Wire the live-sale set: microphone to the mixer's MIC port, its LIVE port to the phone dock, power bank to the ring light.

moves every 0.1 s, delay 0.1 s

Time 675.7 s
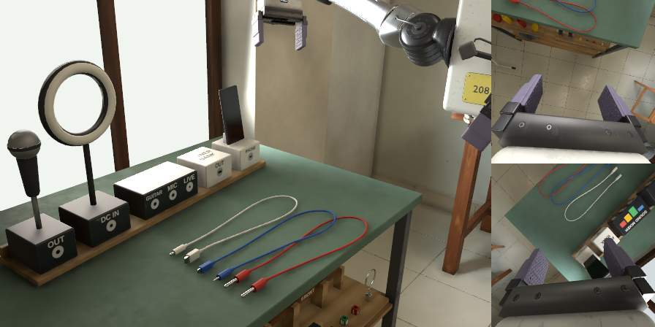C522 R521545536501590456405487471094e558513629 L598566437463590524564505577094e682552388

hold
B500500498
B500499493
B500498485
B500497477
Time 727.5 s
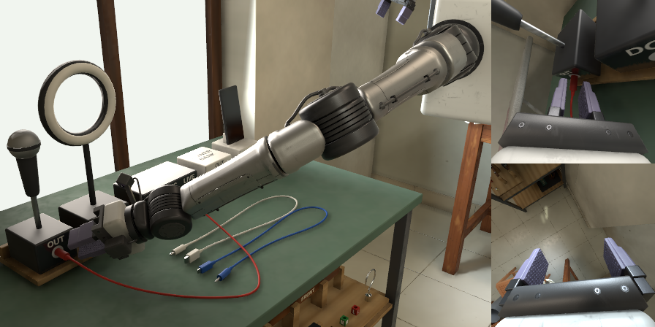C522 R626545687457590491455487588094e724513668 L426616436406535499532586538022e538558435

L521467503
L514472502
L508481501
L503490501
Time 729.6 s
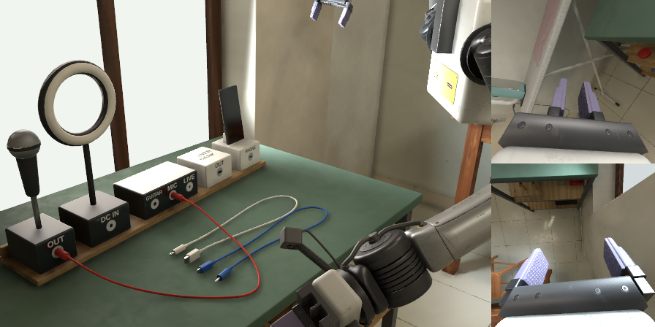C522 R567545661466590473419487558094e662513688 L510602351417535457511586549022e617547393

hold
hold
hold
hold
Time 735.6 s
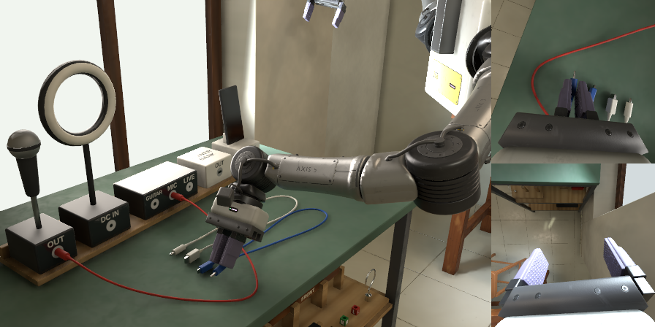C522 R562545658467590471417487554094e657513689 L489623431465577447416500555010e575572416

L478485495497514499500
L481488503496516499500
L486490511495517500500
L490490516495518500500e499492498
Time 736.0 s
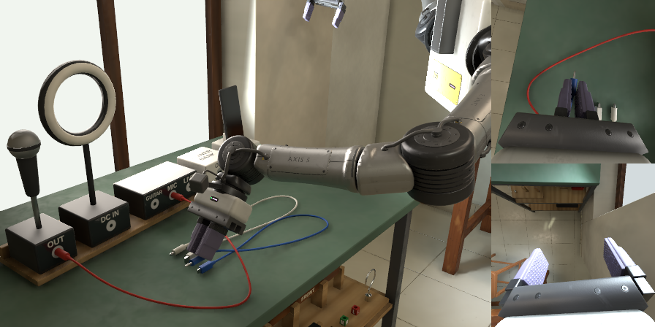C522 R562545658467590471417487554094e657513689 L480616428457575450428504569010e573569417

L493490519495518499500
L494490521496518499500
L494490522496518499500
L494490522496518500500
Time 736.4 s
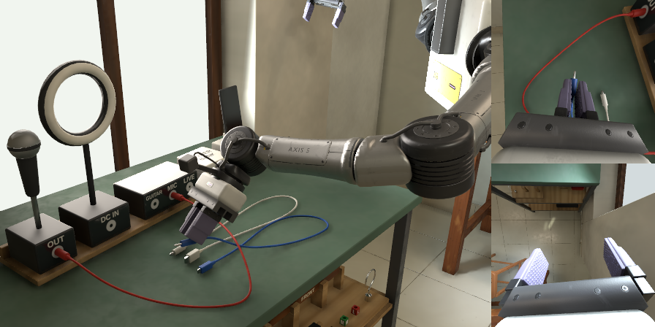C522 R562545658467590471417487554094e657513689 L476612436445572458449510585010e572566417

L494490522496518500500
L495490522495517499500
L495490522495518499500
L495490523496518499500
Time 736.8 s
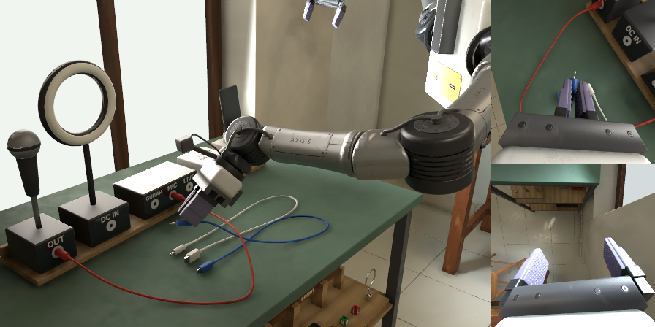C522 R562545658467590471417487554094e657513689 L474607446436570469473517595010e572564416

L497492524496517499500
L499495527496517499500
L502499531496518499500
L505501535496518499500
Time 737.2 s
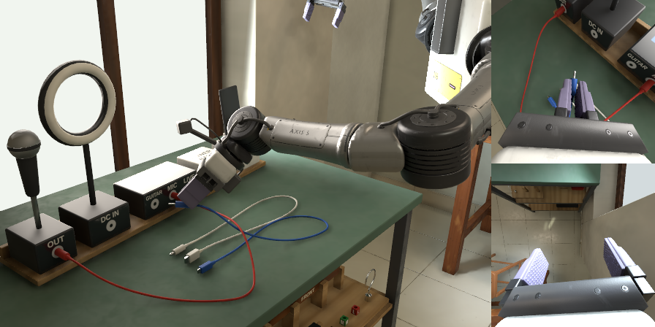C522 R562545658467590471417487554094e657513689 L472604457430570483500524597010e570562417

L508504537496517499500
L511506538496515500500
L516511541497513500500
L519515543497511499500
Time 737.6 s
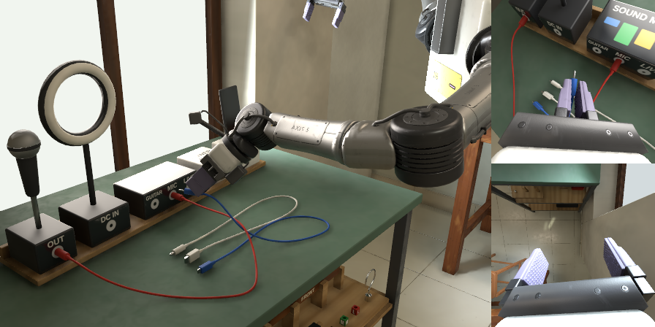C522 R562545658467590471417487554094e657513689 L475605470429570495522529593010e569563419

L519516542497510499500
L515516539497511499500
L505517531497513499500
L494517524497515499500
